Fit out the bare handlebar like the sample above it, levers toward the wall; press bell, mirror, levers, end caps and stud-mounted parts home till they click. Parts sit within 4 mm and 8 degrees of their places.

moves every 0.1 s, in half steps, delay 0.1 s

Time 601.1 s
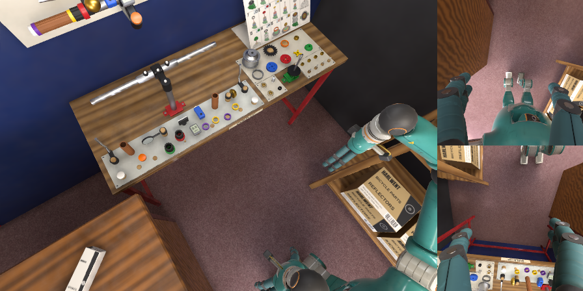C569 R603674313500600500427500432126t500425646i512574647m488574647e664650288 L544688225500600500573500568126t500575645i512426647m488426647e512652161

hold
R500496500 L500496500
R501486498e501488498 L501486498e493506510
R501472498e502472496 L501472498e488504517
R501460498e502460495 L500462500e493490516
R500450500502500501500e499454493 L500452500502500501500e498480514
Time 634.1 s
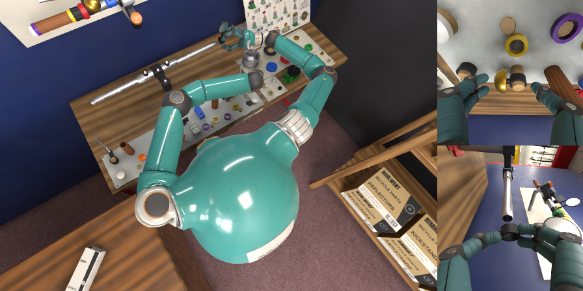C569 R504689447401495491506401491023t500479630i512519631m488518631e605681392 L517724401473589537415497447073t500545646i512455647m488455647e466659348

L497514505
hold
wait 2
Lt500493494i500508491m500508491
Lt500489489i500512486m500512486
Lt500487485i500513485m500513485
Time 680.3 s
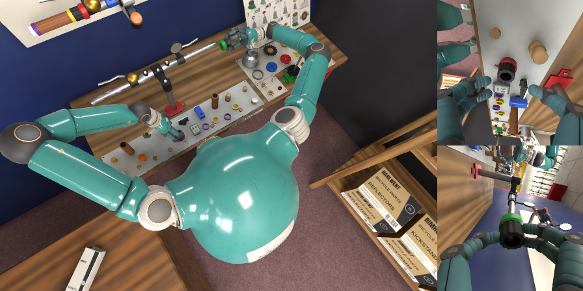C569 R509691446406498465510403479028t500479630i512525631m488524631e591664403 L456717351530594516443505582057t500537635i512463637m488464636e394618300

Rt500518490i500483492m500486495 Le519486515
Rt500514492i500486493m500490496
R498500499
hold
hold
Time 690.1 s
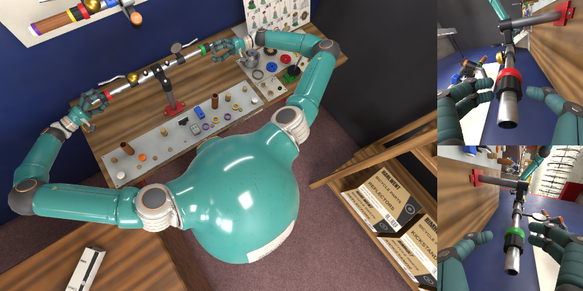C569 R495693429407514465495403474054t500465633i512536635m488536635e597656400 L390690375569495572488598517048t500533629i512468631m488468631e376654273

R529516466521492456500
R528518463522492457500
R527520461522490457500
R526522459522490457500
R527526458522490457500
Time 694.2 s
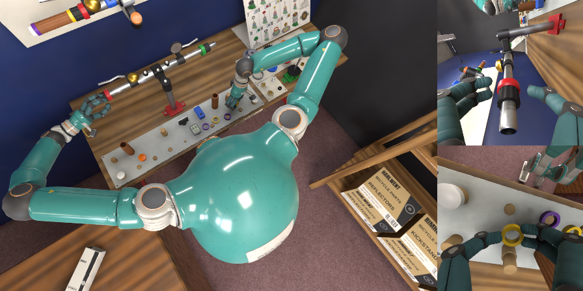C569 R522728393492599492437489423025t500481629i512523630m488523631e594642399 L394691369572500569484597517053t500535632i512465635m488465635e376652270

R494436562473512542500t500514492 L578510497495528542500
R490444565472510544500i500488494 L575510500495528542500t500500501
R487448565474510545500t500513493 L578512500495528542500
R484452566477510544500m500488494 L580512501495528542500e511456528
R483456565477510544500 L583514503497528543500t500501501
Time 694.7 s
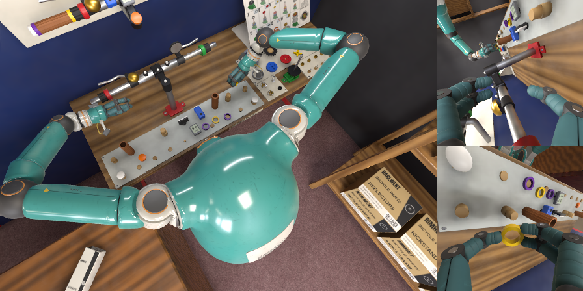C569 R519711410453584472443447437025t500480629i512523630m488523631e607640389 L415695367581532549453585522054t500535633i512465635m488464635e377643271

R482460566477510544500 L588516506497528543500
R480464565477510544500e479516522 L592520508496528540500
R477466563476510546500e470520528 L593524509498528541500
R474468564476510546500 L597526512498528541500
R474472567476510546500 L599528513498528541500
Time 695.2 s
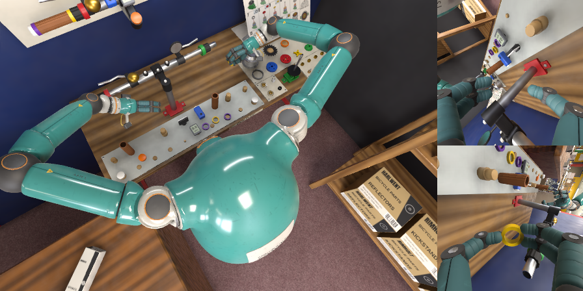C569 R513700427422550463467416457025t500480629i512523630m488523631e603643394 L440701368572564528431562536055t500536634i512465635m488464635e382631284

R474470567477510547500 L601528512499528542500
R474474564478510545500 L601532509500526540500
R474476557479508541500 L602534508499526539500e616432604
R479478548480508535500 L603534506499524539500e640436600
R489486529489506521500 L602536503500524540500
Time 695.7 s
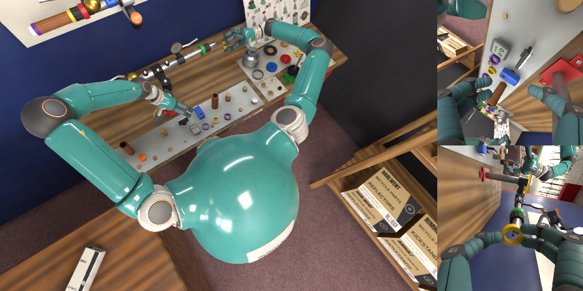C569 R505692444407507464502402478025t500480629i512523630m488523631e591657403 L466710370547587511423534554055t500536634i512465635m488464635e404614311

R496496510 L603538501500524540500
L603538501500522540500
L599538501500522538500
L585534500500518531500
L566528497501514524500
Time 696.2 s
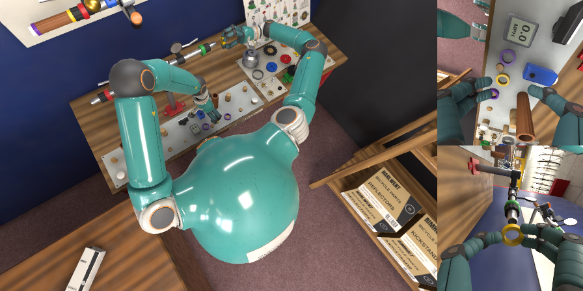C569 R504691447406500466507402481025t500480629i512523630m488523631e588661405 L493721371514599505429506571055t500536634i512465635m488464635e450605330

L535516496500508514500
hold
hold
L499500502
hold
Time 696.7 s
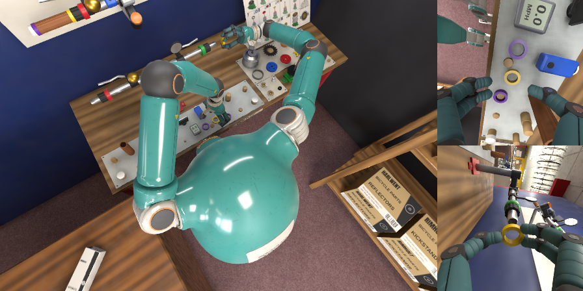C569 R504691447406500466507402481025t500480629i512523630m488523631e588661404 L499724370505600504432500574055t500536634i512465635m488464635e467607331

hold
hold
hold
L499516502t500492496i500509496m500509496
L498534503t500488496i500512496m500512496
L498542503500502500500t500489496m500511496
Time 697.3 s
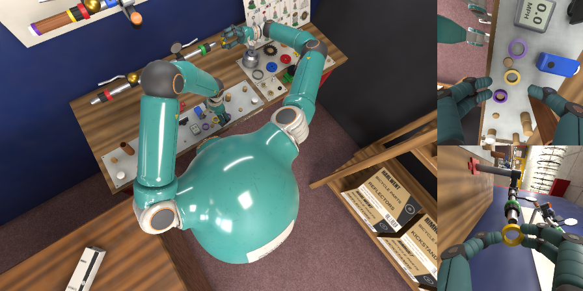C569 R504691447406500466507402481025t500480629i512523630m488523631e588661404 L499725371505600504432500574052t500535634i512466634m488466635e467608331

L498540503i500507499m500508498
L501536503i500506499m500506499
L502530501t500495500i500500499m500500499
L502518501t500491498i500503499m500502499
L500506500t500484494i500508497m500508496
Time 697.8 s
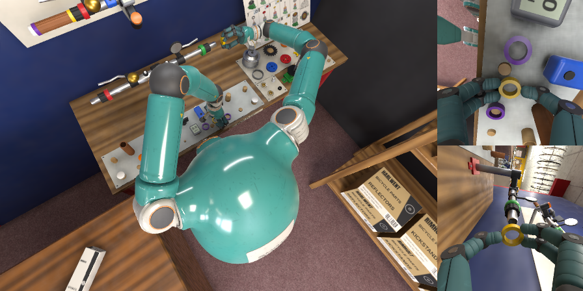C569 R504691447406500466507402481025t500480629i512523630m488523631e588661404 L499735371505600504433500574028t500524630i512479630m488478631e469615336

Lt500479488i500515493m500515492
Lt500478486i500519491m500518491
Lt500479487i500518492m500517491
Lt500480488i500517493m500516492
Lt500481489m500515493
Lt500482489i500516494m500514493
Lt500483490i500515494
hold
L499500497501500498500i500514495m500513494
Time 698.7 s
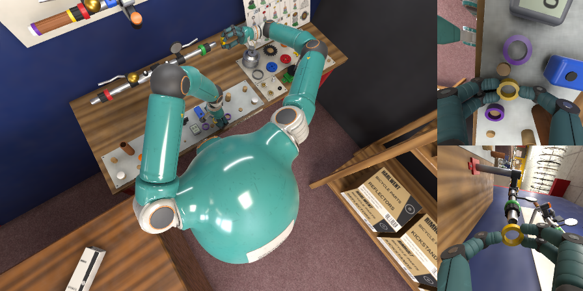C569 R504691447406500466507402481025t500480629i512523630m488523631e588661405 L498735372505600504433500574025t500520629i512477630m488478630e469615336

L492474495501498491500
L478442493501496484500t500484491
L459418490501496472500
L443410485500494462500t500485491m500512494
L432412483501492458500
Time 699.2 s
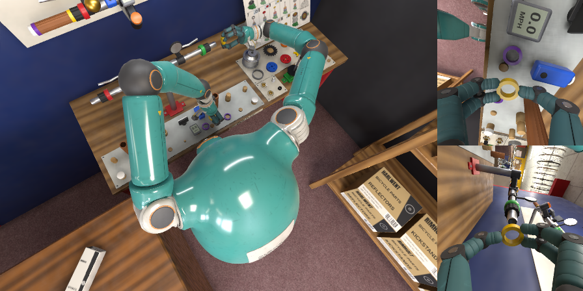C569 R505691447406500466507402481025t500480629i512523630m488523631e588661404 L493722370521598506432510572025t500520629i512477630m488478630e454608332

L426420482499488457500t500486492i500513495
L417436478497484456500
L407454474498482454500i500512495
L399472472498478454500m500511495
L395486471496476455500
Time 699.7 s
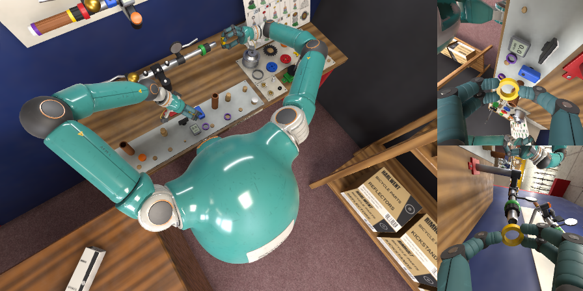C569 R504691447406500466507402481025t500480629i512523630m488523631e588661404 L472704364558581511433539563025t500520629i512477630m488478630e405613310

L391498471495474456500
L391506471496474457500
L391508471495472459500
L390508475495472459500
L390502483496472462500
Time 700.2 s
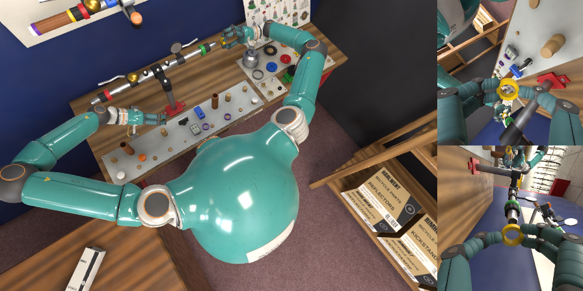C569 R504691447406500466507402481025t500480629i512523630m488523631e588661404 L443703356581553526441568544025t500520629i512477630m488478630e380636279

L390498487496472462500
L390494494496472465500e494526468
L391490500497472467500
L394484506497472467500
L395482512496474469500t500487493
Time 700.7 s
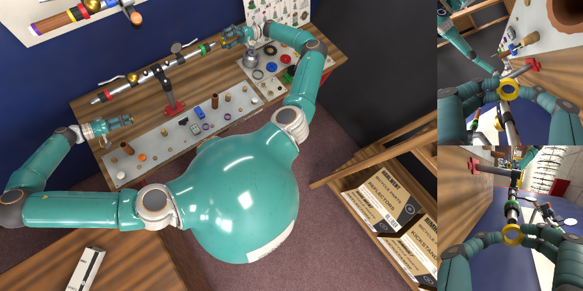C569 R504691447406500466507402481025t500480629i512523630m488523631e588661404 L413701355584526547458586528025t500520629i512477630m488478630e377645265

L399476517498474473500
L400472520498472473500
L399474521498472473500
L402474521498474473500
L416476518498478477500
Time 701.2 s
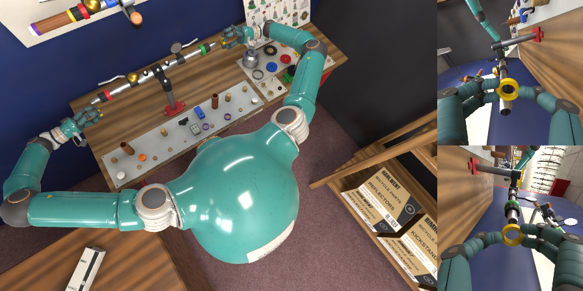C569 R504691447406500466507402481025t500480629i512523630m488523631e588661404 L384693361574505567477596518025t500520629i512477630m488478630e376652266

L435482513499484483500
L464490508499490490500
hold
hold
hold
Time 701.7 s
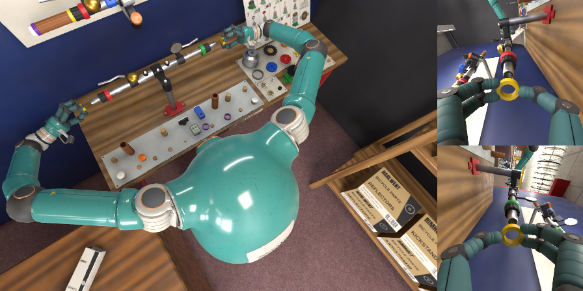C569 R504691447406500466507402481025t500480629i512523630m488523631e588661404 L372690363567499574486598515025t500520629i512477630m488478630e375655269

hold
R488500493 L520500510504504498500i500511496e501498510
R478500486 L538500519505506496500e500498514
R476498485499502502500 L537500521
R479496484 L522500514500502500500
R482498487 L511500509502504501500
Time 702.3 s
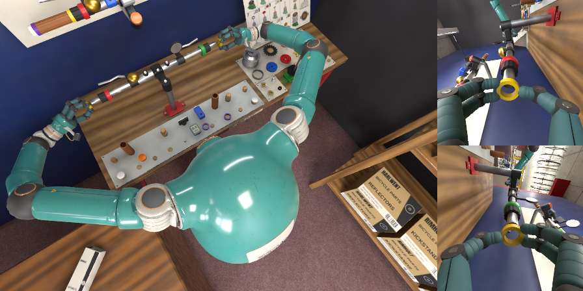C569 R501691444406499466508402481025t500480629i512523630m488523631e589661404 L378690366569496573488598517025t500520629i512477631m488478630e375655270

R485500490 L504500509500506500500
R488502497500498500500 L504500509500518500500
R490500501500494500500 L508500510500528500500
R490500501500482500500 L519500515500526500500
R489500495500472500500 L525498516500518500500
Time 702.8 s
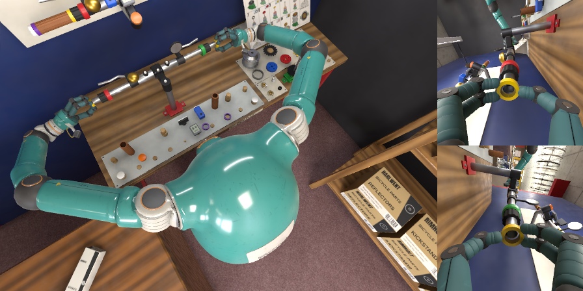C569 R497691442407499465508402481025t500480629i512523630m488523631e587661405 L381690368578496563490598519025t500520629i512477631m488478630e376658279

R479500489500474500500 L517500511
R473500483500482500500 L507500504
R481500488500492500500
L500500500500502500500
R500500500
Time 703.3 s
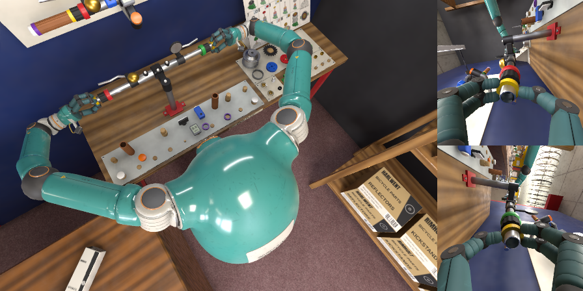C569 R492691439415499448511402483025t500480629i512523630m488523630e576665408 L384690370582496557491598519024t500519628i512478631m488478630e377659283

L500500500500500500500
Rt500510495i500491495m500491496 Lt500491496i500508496m500508496
Rt500503499i500497499m500497499 Lt500497499i500503499m500503499
R502500501t500499500i500501500m500501500 L498500499t500501500i500499500m500499500
Rt500498500i500502500m500502500 Lt500502500i500498500m500498500
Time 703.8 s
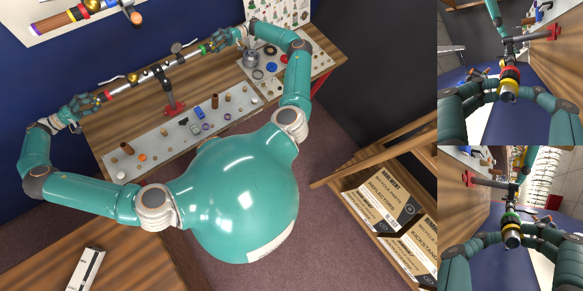C569 R492691439415499448511402483025t500480629i512523630m488523631e576665408 L384690370583496556492598520025t500519629i512477631m488477630e377660284

Rt500496500i500504500m500504500 Lt500503500i500496500m500497500
Rt500496500i500505500m500505500 Lt500504501i500495500m500496500
Rt500490500i500507500m500507500 Lt500510501i500493500m500492500
Rt500492500i500505500m500505500 Lt500509500m500495500
Lt500507500i500497499
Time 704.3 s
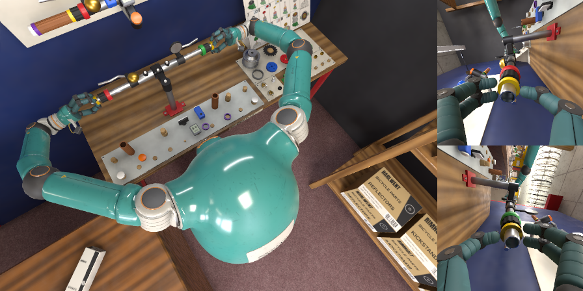C569 R492691439415499448511402483036t500475630i512528631m488528631e576665408 L384690370583496556492598520035t500525630i512472631m488473631e377660284

hold
Rt500499500
R510502492503498499500t500496503i500503503m500503503
R529508473507494500500
R536510461518490497500t500497502
